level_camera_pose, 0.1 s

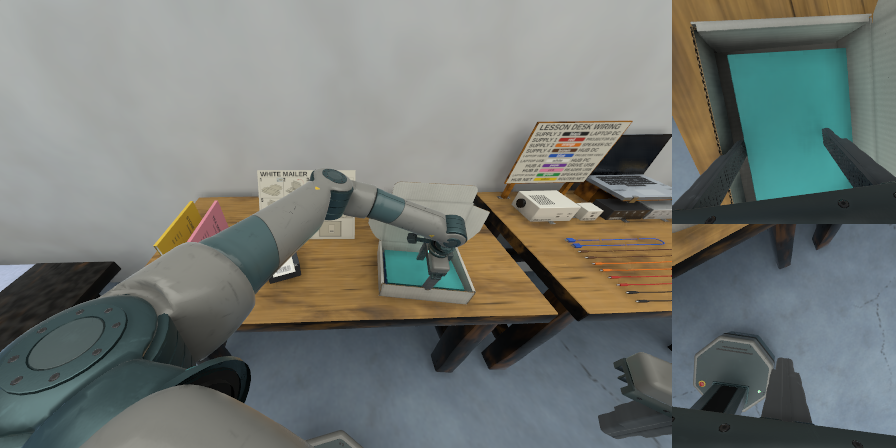R 450 489 67, 0 100 0, 85 0 -53, 0. L 305 647 497, 2 97 23, 11 -23 97, 108. Base. Head 33 40. Camera 707, 0 65 76, 100 0 0
R612622267500600500585500447000 L576662374502597523511477597108 B500500500 E500500

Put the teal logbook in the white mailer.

L577665376501600506511494599115
